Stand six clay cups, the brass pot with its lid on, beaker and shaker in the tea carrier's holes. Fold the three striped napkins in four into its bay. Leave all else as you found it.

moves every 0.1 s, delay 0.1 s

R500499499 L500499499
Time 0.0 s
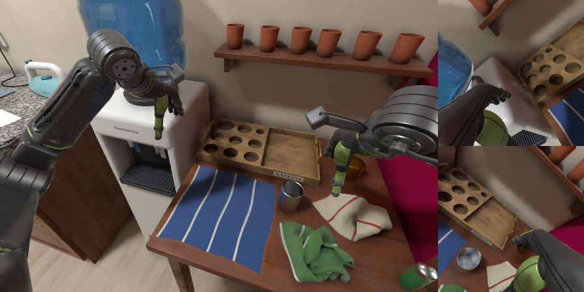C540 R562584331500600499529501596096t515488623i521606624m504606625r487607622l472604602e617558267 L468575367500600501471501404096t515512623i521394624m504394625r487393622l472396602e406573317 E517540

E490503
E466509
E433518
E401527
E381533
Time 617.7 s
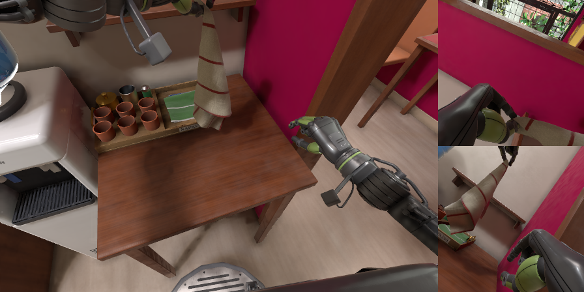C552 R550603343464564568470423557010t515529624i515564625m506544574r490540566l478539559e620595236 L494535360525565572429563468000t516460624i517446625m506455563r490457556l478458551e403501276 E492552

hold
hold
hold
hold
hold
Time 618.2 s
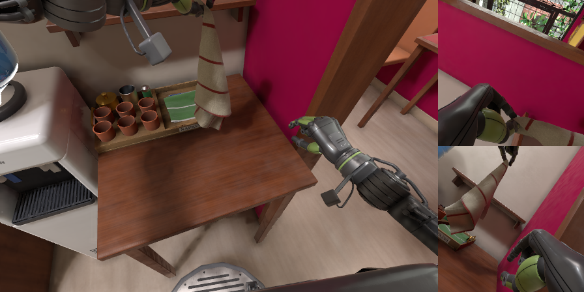C552 R550603343464564568470423557010t515529624i515564625m506544574r490540566l478539559e620595236 L494535360525565572429563468000t516460624i517446625m506455563r490457556l478458551e403501276 E492552

hold
hold
hold
hold
hold
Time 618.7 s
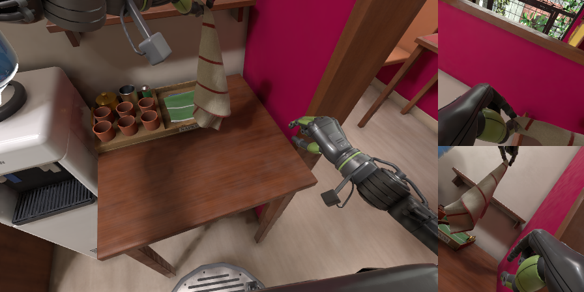C552 R550603343464564568470423557010t515529624i515564625m506544574r490540566l478539559e620595236 L494535360525565572429563468000t516460624i517446625m506455563r490457556l478458551e403501276 E492552

hold
hold
hold
hold
hold
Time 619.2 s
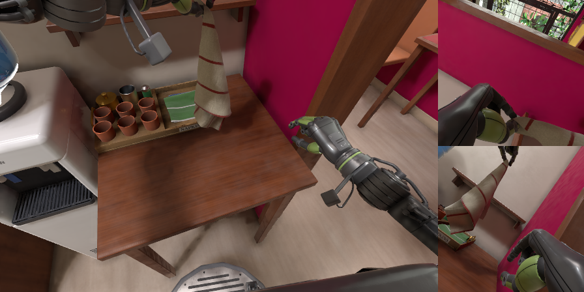C552 R550603343464564568470423557010t515529624i515564625m506544574r490540566l478539559e620595236 L494535360525565572429563468000t516460624i517446625m506455563r490457556l478458551e403501276 E492552

hold
hold
hold
hold
hold
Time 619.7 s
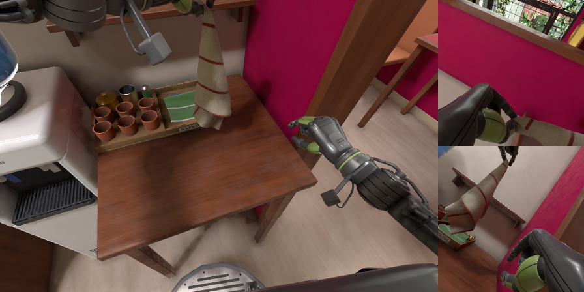C552 R550603343464564568470423557010t515529624i515564625m506544574r490540566l478539559e620595236 L494535360525565572429563468000t516460624i517446625m506455563r490457556l478458551e403501276 E492552

hold
hold
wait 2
R497498499501500498500 L499498499500498499500
R494498499502500497500 L498498499500497498500
R489497500504500494500 L497499499499494497500
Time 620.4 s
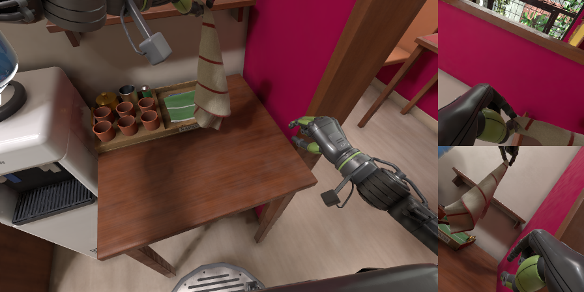C552 R549603343465564569469423556010t515529624i515564625m506544574r490540566l478539559e619595237 L494534360525565572430564467000t516460624i517446625m506455563r490457556l478458551e404501276 E492552

R485497500506501492500 L496499499499492496500
R482496500508501489500 L497498500499490496500e510490497
R479496500508501488500 L496497500498488495500
R479496500509501487500 L496497500498487494500
R479496500509501487500 L496498500498487494500
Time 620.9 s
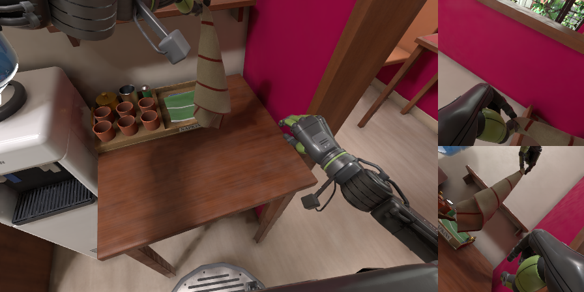C552 R541602344478560577456424547010t515529624i515564625m506544574r490540566l478539559e614603242 L493534360517565574443568454000t516460624i517446625m506455563r490457556l478458551e408497275 E492552

R479496500509501488500 L496499500498487495500
R478496500509500488500e490511516 L496498500498487495500
R478496500509500487500 L496497500498487495500
R479496500509501487500 L496497500499487494500
R479496500509501488500 L496498500499488494500e516492501
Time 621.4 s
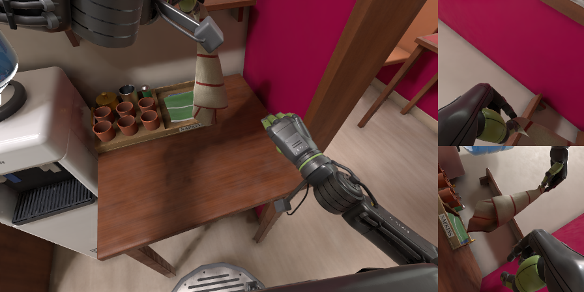C552 R531600345492550586439429535010t515529624i515564625m506544574r490540566l478539559e607610251 L490533361506566574463571440000t516460624i517446625m506455563r490457556l478458551e415493275 E492552

R479496500509501488500 L496498500498488494500e517492500
R479496500509501487500 L496497500498487495500
R479496499508500487500 L497498500498487495500
R478496498508500488500 L497498500498487494500
R478496497509501488500 L496498500498487494500e511501506
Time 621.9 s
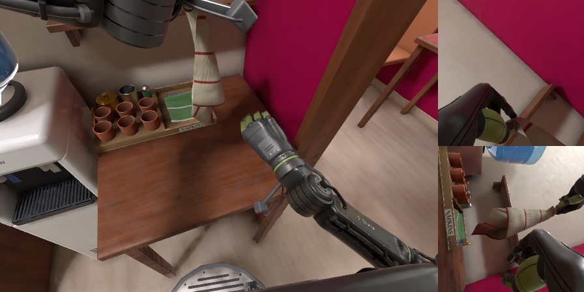C552 R520597345504535593424441526010t515529624i515564625m506544574r490540566l478539559e599616258 L488533361496569573486571432000t516460624i517446625m506455563r490457556l478458551e424490276 E492552

R477496496509501487500 L496498500498488495500e508505510
R476495494509500487500 L496498501498488495500
R476494494509500488500 L496497501498487494500
R476495493509501488500t500499500 L496497500499487494500
R477495493509501487500 L497497500499488495500
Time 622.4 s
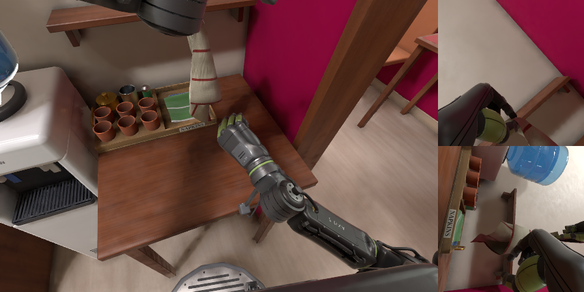C552 R508595343512517598412456518010t515529624i515564625m506544574r490540566l478539559e588622263 L486532362487572568510569428000t516460624i517446625m506455563r490457556l478458551e429491280 E492552

R477494493509501487500 L496498500498488495500
R477495494509501487500 L496498500498487495500
R476495494509500488500i499501500e483503513 L496497500498487494500
R477494493509500488500 L496497501498487494500
R477495493509501488500i500501500 L496497501498487495500e515500503
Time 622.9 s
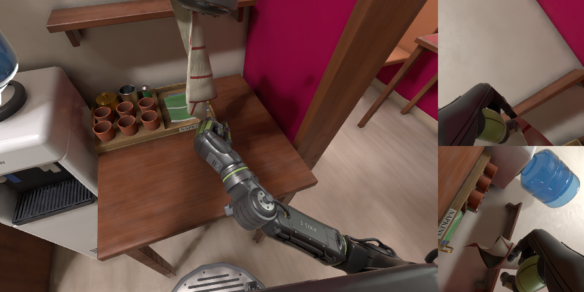C552 R496591340515497599404475514011t515528624i515565625m506544574r490540566l478539559e578624269 L484531363480576561534564431000t515460624i517446625m506455563r490457556l478458551e437492282 E492552

R477495494509501487500 L496497500498488495500e515500502
R477495494508501487500 L496497500499488494500
R480495494507500489500 L497498500499489495500
R483495495507500491500 L497498500499490496500
R488497496505500493500 L498498499499493497500
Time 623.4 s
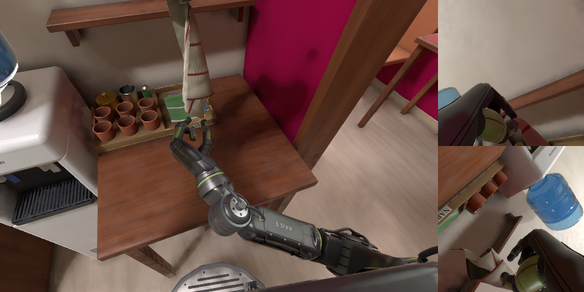C552 R485588337514479597401495514011t515528624i515565625m506544574r490540566l478539559e569625274 L482531363475580554554558439000t515460624i517446625m506455563r490457556l478458551e443493284 E492552

R492497497503500496500 L499498499499496498500
R496498498501500498500 L499498499
hold
hold
hold
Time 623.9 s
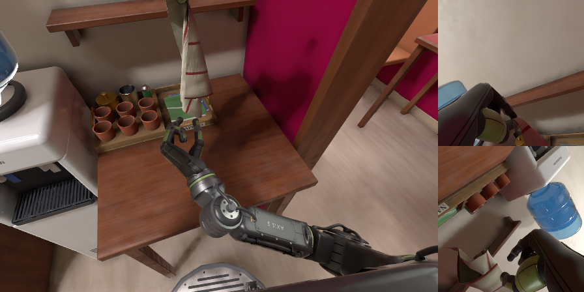C552 R482588336513474596401500514011t515528624i515565625m506544574r490540566l478539559e567625275 L482531363474582552559556441000t515460624i517446625m506455563r490457556l478458551e444493284 E492552

hold
R500500499
R501500499
hold
hold
hold
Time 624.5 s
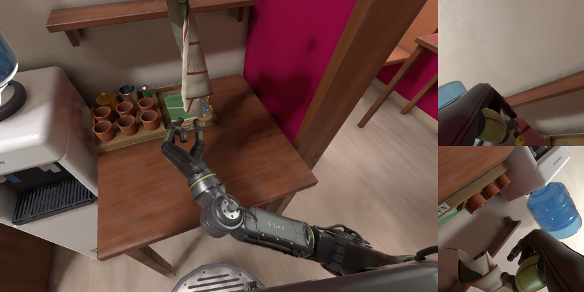C552 R482588337513475596401500514011t515528624i515565625m506544574r490540566l478539559e568625274 L482531363474582552559556441000t515460624i517446625m506455563r490457556l478458551e444493284 E492552

hold
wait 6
L499499499501499499500
R499498500501501500500 L499499499501498499500e499504505
R499497500501502500500 L499499499501497499500e500506507
R498497501500502500500 L499499499501495498500e501507507
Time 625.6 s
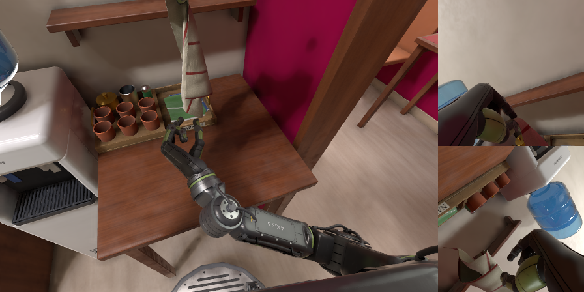C552 R482588337515474595401500515011t515528624i515565625m506544574r490540566l478539559e567625274 L482531363474581552561556444000t515460624i517446625m506455563r490457556l478458551e444495286 E492552

R498496501500503500500 L499499499501494497500
R498495501500504500500t501501500 L499499500501493496500e504508508
R498495501500504500500t500500501 L498498500502491496500e504512511
R498495502500504500500 L498499500502490495500e504514513
R498495503500504500500t500499500 L498499500502490495500e505514512
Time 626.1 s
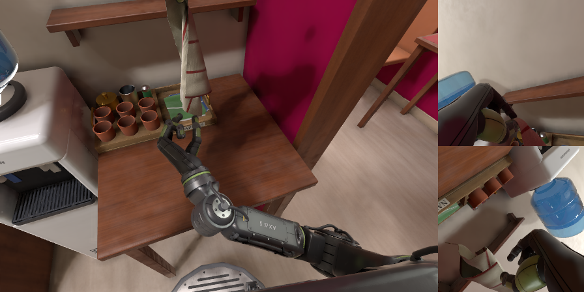C552 R481586338521474594402500522011t515528625i515565625m506544574r490540566l478539559e562626275 L481531364473582550573552455000t515460624i517446625m506455563r490457556l478458551e446500291 E492552

R498495503500505500500t500500499 L498499500502490495500e505514512
R497495502501505500500 L498500500502490496500e506514511
R497494502501505500500 L498499500502490496500
R498495502500504500500 L498499500502490495500
R498494502500504500500 L499498500502491495500
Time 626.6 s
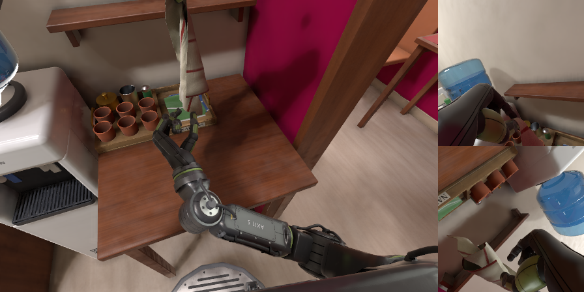C552 R480584340529474592405500530011t515528624i515565625m506544574r490540566l478539559e555626275 L480531364471583548584546471000t515460624i517446625m506455563r490457556l478458551e450506295 E492552

R498495502500504500500 L498499500502491496500e512500498
R498495502500504500500 L499499500502492496500
R499496502500503500500t500505499i500495499m500500499 L499498499502493497500e510498497
R499497501501503500500t500499500i499500500m500499500 L499499499502495498500
R499498500t501507499i501493499m500499499r500500499l501500499 L499499499501496498500
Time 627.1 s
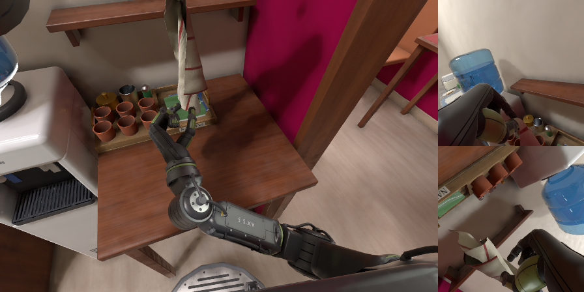C552 R480582341535474590407500537008t515531623i515562625m506544574r490540566l478539559e550626275 L479531365470583547590541485000t515460624i517446625m506455563r490457556l478458551e455505294 E492552

R498498499500501500500t500498501i500502501m500500501r500500501l501500500 Le504499498
Rr500500501
R500499499l500500501
hold
hold
hold
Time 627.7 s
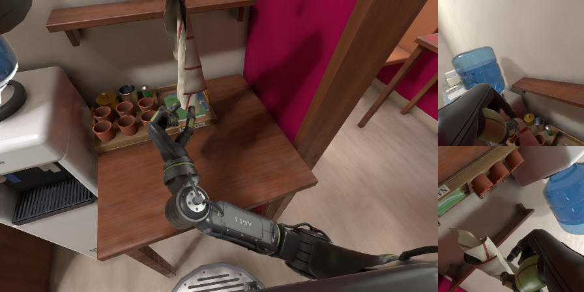C552 R480581342536474589407500537010t515529624i516564626m506544575r490540566l479539560e549626275 L479531365470584546591540486000t515460624i517446625m506455563r490457556l478458551e456505294 E492552

B499500499
B493503493
B482508483
B469514471
B457520460
B449524452
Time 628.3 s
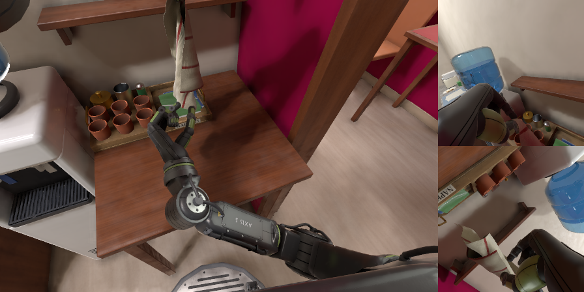C553 R480582340536474590407500537010t515529624i516564626m506544575r490540566l479539560e548626269 L479531364470584546591540486000t515460624i517446625m506455563r490457556l478458551e455504289 E492552

B445526449
L498500501 B445526448
B448525450
B454522455
B462518464
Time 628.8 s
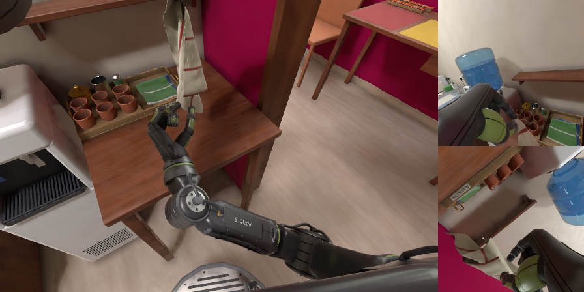C552 R480581342536474589407500537010t515529624i516564626m506544575r490540566l479539560e549626273 L479530365470584546591540486000t515460624i517446625m506455563r490457556l478458551e456505293 E492552

B473512475
R500500502 B487506487
hold
hold
hold
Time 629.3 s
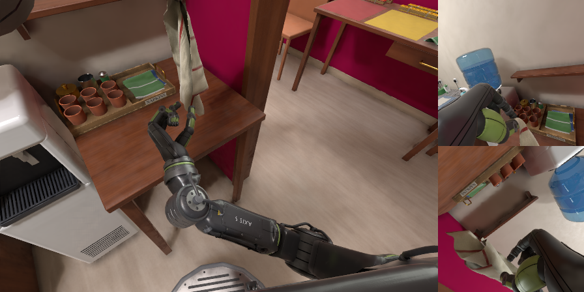C552 R480581342536474589407500537010t515529624i516564626m506544575r490540566l479539560e549626276 L479531366470584546591540486000t515460624i517446625m506455563r490457556l478458551e456505295 E492552

hold
hold
hold
hold
hold
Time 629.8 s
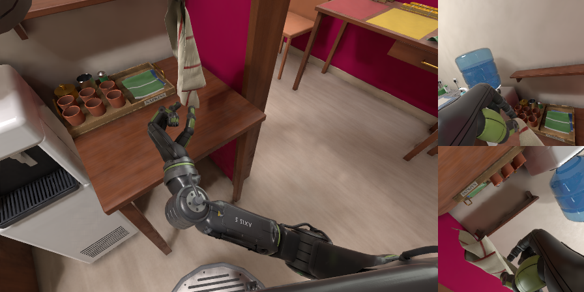C552 R480581341536474589407500537010t515529624i516564626m506544575r490540566l479539560e549626275 L479530365470584546591540486000t515460624i517446625m506455563r490457556l478458551e456505294 E492552

hold
hold
hold
hold
hold
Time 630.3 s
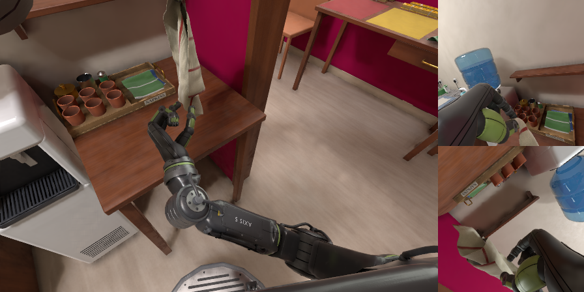C552 R480581342536474589407500537010t515529624i516564626m506544575r490540566l479539560e549626275 L479531365470584546591540486000t515460624i517446625m506455563r490457556l478458551e456505294 E492552

hold
hold
hold
hold
hold
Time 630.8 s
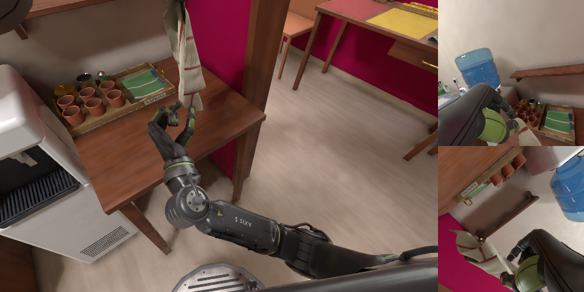C552 R480581342536474589407500537010t515529624i516564626m506544575r490540566l479539560e549626275 L479531365470584546591540486000t515460624i517446625m506455563r490457556l478458551e456505294 E492552

hold
hold
hold
hold
hold
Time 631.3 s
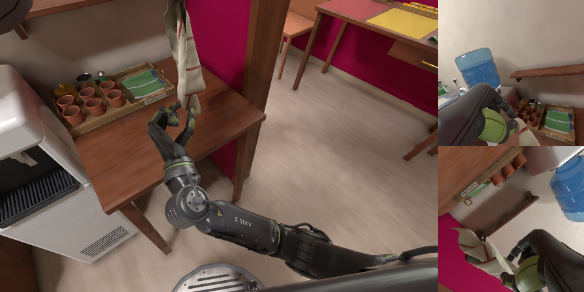C552 R480581342536474589407500537010t515529624i516564626m506544575r490540566l479539560e549626275 L479531365470584546591540486000t515460624i517446625m506455563r490457556l478458551e456505294 E492552

hold
hold
hold
hold
hold
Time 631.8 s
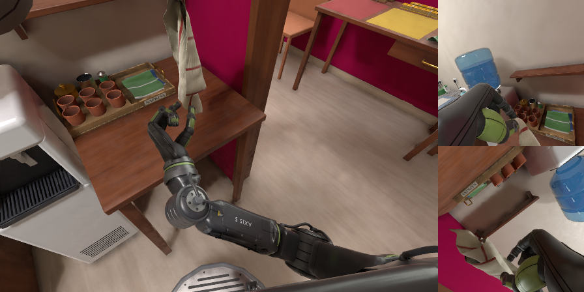C552 R480581342536474589407500537010t515529624i516564626m506544575r490540566l479539560e549626275 L479531365470584546591540486000t515460624i517446625m506455563r490457556l478458551e456505294 E492552

hold
hold
hold
hold
hold
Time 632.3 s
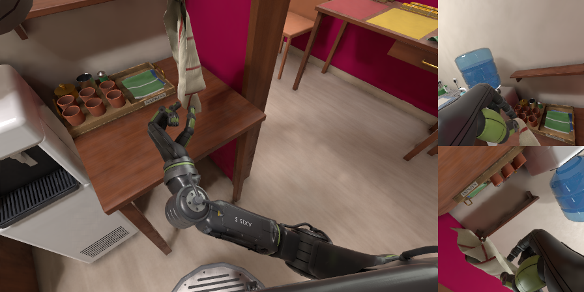C552 R480581342536474589407500537010t515529624i516564626m506544575r490540566l479539560e549626275 L479531365470584546591540486000t515460624i517446625m506455563r490457556l478458551e456505294 E492552

hold
hold
hold
hold
hold
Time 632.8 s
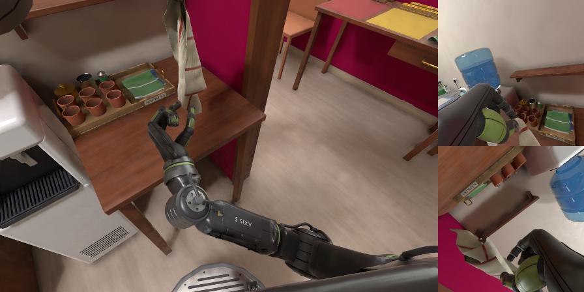C552 R480581342536474589407500537010t515529624i516564626m506544575r490540566l479539560e549626275 L479531365470584546591540486000t515460624i517446625m506455563r490457556l478458551e456505294 E492552

hold
hold
hold
hold
hold
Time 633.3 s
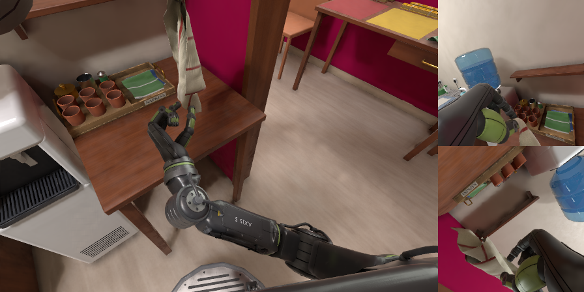C552 R480581342536474589407500537010t515529624i516564626m506544575r490540566l479539560e549626275 L479531365470584546591540486000t515460624i517446625m506455563r490457556l478458551e456505294 E492552

R500496500
R500493501
R500488502500499500500
R501483504500498500500
R501479505
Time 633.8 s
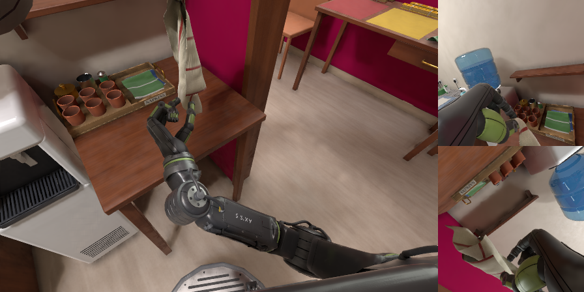C552 R480577343535474590407500536010t515529624i516564626m506544575r490540566l479539560e548625278 L479531365470584546591540486000t515460624i517446625m506455563r490457556l478458551e456505294 E492552

R501476506500498500500
R501475506500498500500
R501475507500498500500
R501475506500498500500
R501475506500498500500
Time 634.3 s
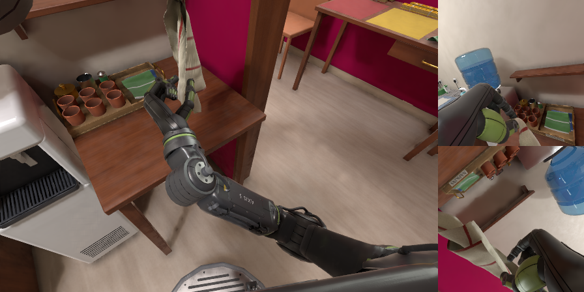C552 R481564347532474591406500533010t515529624i516564626m506544575r490540566l479539560e545621285 L479531365470584546591540486000t515460624i517446625m506455563r490457556l478458551e456505294 E492552

R501478505
R501481505500499500500
R501486503e501490515
R501491502500499500500e505491514
R500495500e504495508
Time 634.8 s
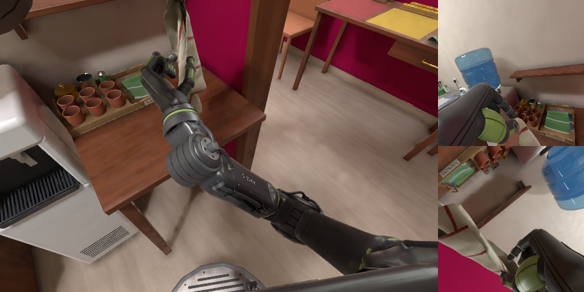C552 R481556350530474592405500531010t515529624i516564626m506544575r490540566l479539560e544616292 L479531365470584546591540486000t515460624i517446625m506455563r490457556l478458551e456505294 E492552

hold
hold
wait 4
R501498501
R501497502
R502495504501501500500e502495507
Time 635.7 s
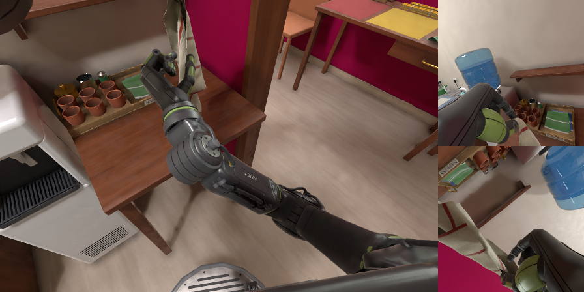C552 R481555350530474592405500531010t515529624i516564626m506544575r490540566l479539560e544615293 L479531365470584546591540486000t515460624i517446625m506455563r490457556l478458551e456505294 E492552

R502493505e503492511
R503493506500501500500e504490513
R503492507500501500500e504490512
R503493507500502500500e502492509
R503493506e501494507
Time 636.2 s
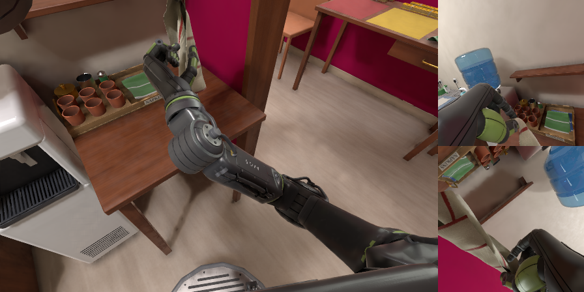C552 R483552354531474591405500533010t515529624i516564626m506544575r490540566l479539560e545610299 L479531365470584546591540486000t515460624i517446625m506455563r490457556l478458551e456505294 E492552

R503494506500501500500e503494507
R503496506e507493509
R503498506e510492509
R504500505e510493507
R504500505e509496504
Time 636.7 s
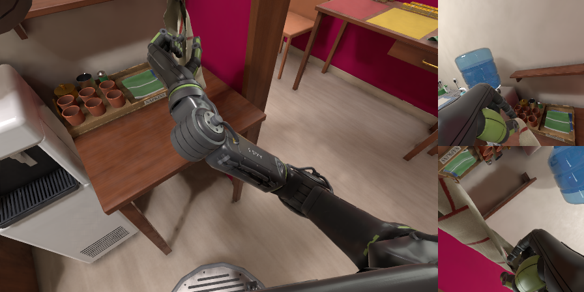C552 R484551358533474591406500534010t515529624i516564626m506544575r490540566l479539560e549607303 L479531365470584546591540486000t515460624i517446625m506455563r490457556l478458551e456505294 E492552

R504501505e507499502
R504502504501500500500e507501500
R503504503
R503505502501500500500
R503505502502500499500
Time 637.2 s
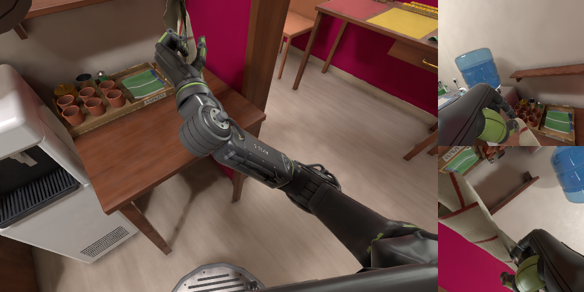C552 R487552361533473591406500534010t515529624i516564626m506544575r490540566l479539560e553607303 L479530365470584546591540486000t515460624i517446625m506455563r490457556l478458551e456505294 E492552

R503506502502500499500
R503507501502500499500
R502507500502500499500
R501507499503500499500
R500508498503500499500
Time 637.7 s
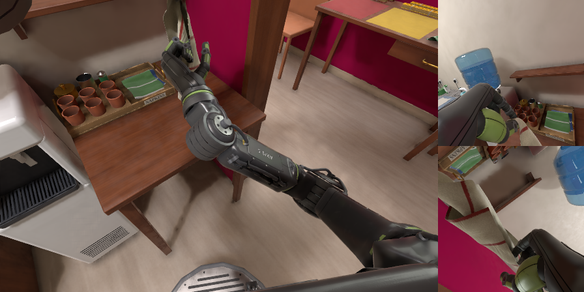C552 R488556362532469589406500534010t515529624i516564626m506544575r490540566l479539560e557609301 L479530365470584546591540486000t515460624i517446625m506455563r490457556l478458551e456505294 E492552

R500508498503500499500
R500506499
R500504499
R500501499501500500500
hold
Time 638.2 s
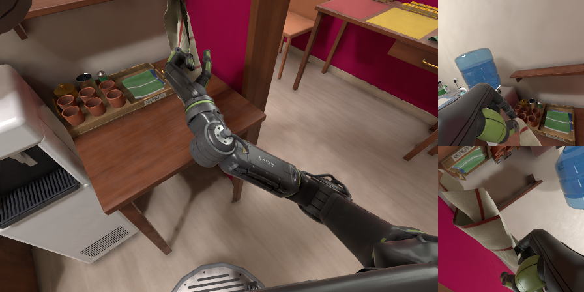C552 R489560361532466588406500534010t515529624i516564626m506544575r490540566l479539560e559611299 L479530365470584546591540486000t515460624i517446625m506455563r490457556l478458551e456505294 E492552

R499499499
hold
hold
hold
hold
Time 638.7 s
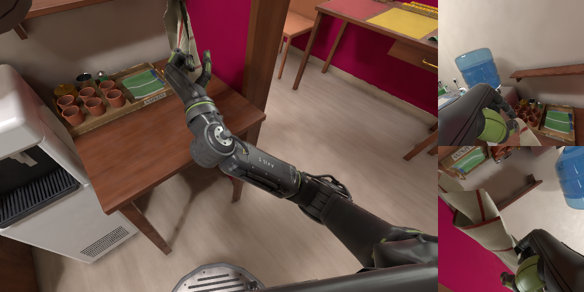C552 R488560361532465588406500534010t515529624i516564626m506544575r490540566l479539560e559611298 L479531365470584546591540486000t515460624i517446625m506455563r490457556l478458551e456505294 E492552

hold
hold
hold
hold
hold
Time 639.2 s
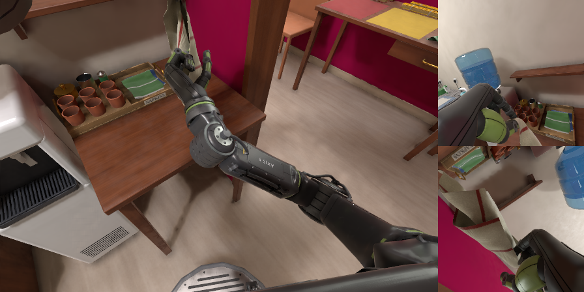C552 R488560362532465588406500534010t515529624i516564626m506544575r490540566l479539560e559611299 L479530365470584546591540486000t515460624i517446625m506455563r490457556l478458551e456505294 E492552

hold
R500501498501500499500
R500503498502501499500t500501500
R499506498503501499500
R499508498504501498500
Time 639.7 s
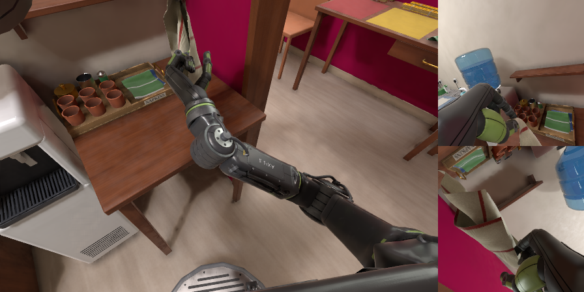C552 R489561361532464587406500535010t515529624i516564626m506544575r490540566l479539560e559612297 L479530365470584546591540486000t515460624i517446625m506455563r490457556l478458551e456505294 E492552

R499510498505500498500
R499510497505500498500i500499500
R499510497505501498500
R499509498505501498500
R499509498504501498500
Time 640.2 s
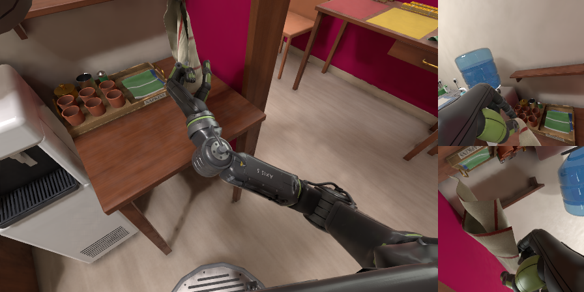C552 R488566360532455583407500536009t515530624i516563626m506544575r490540566l479539560e562615294 L479530365470584546591540486000t515460624i517446625m506455563r490457556l478458551e456505294 E492552

R498510497504501498500t500501500
R498509497504501498500
R498509497504501498500t500501500
R498509497504501499500
R498510497505501499500t500501500i500499500
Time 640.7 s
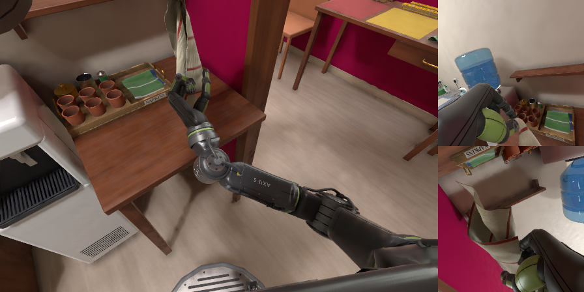C552 R488572359532448579407500537008t515531624i516563626m506544575r490540566l479539560e563617291 L479530365470584546591540486000t515460624i517446625m506455563r490457556l478458551e456505294 E492552

R498509497505501498500
R498508498504501498500
R498506498503501499500
R499504498502500499500
R499501498
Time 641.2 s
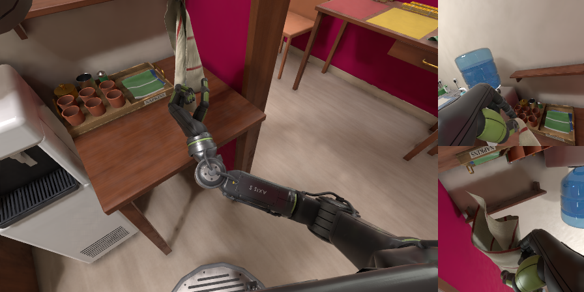C552 R487576358532442575408500539007t515531624i516562626m506544575r490540566l479539560e564617290 L479530365470584546591540486000t515460624i517446625m506455563r490457556l478458551e456505294 E492552

hold
hold
R500499499
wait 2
R499500499501501500500
R498502498t500502499i500497499
R497504497501502499500t500501500i500499500
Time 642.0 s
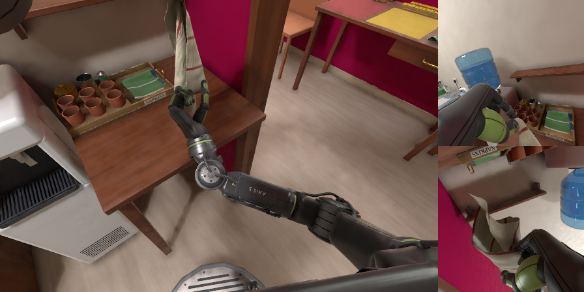C552 R487577358532441574408500540006t515532624i516562626m506544575r490540566l479539560e563618290 L479530365470584546591540486000t515460624i517446625m506455563r490457556l478458551e456505294 E492552

R497505497501502499500i500498500
R497505497502502499500t500506498i501494498m500500499r500500499l500500499
R496504497t500501500i500499500l501500500
R496503498501502500500t501510497i502490497m500500498r500500498l500500499
R497502498t500500501i500500501m500500501r500500501l500500501
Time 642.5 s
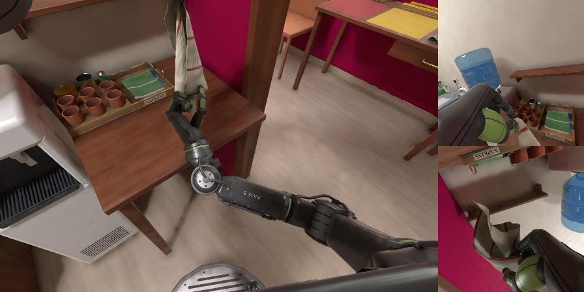C552 R485580357534439571410500543000t516537623i517557625m506544573r490540565l479539559e561619289 L479530365470584546591540486000t515460624i517446625m506455563r490457556l478458551e456505294 E492552

R497501499t501510497i501490496m500500499r500500499l500500499
R498499499500501500500t499497501i499503501m500500501r500500501l500500501
Rt500509497i501491497m500500499r500500499l500500499
Rt502520492i504480491m500500497r500500497l501500497
Rt503524489i505477488
